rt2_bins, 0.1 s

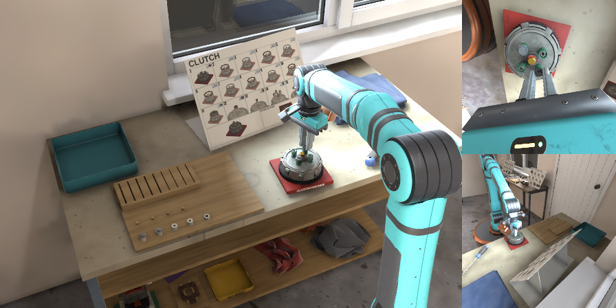R 597 -299 101, 0 0 -100, 100 -2 0, 16. Camera -161 671 1103, 57 -50 -65, -68 -74 -2

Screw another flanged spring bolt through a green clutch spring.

0 128 128 127 128 128 170 219
